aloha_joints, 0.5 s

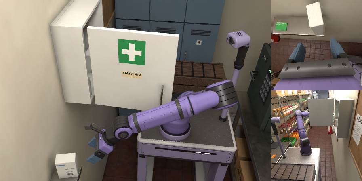R joints 148 -45 91 116 47 27 2, 690 -441 1241, 16 -68 -72, -98 -22 -2, 76. Camera 1405 -177 2168, -78 -9 -62, -12 99 1
[2.584, -0.779, 1.587, 2.017, 0.824, 0.475, 0.043, 0.80]

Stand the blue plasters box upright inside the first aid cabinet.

[2.601, -0.743, 1.613, 2.027, 0.824, 0.383, -0.029, 0.80]
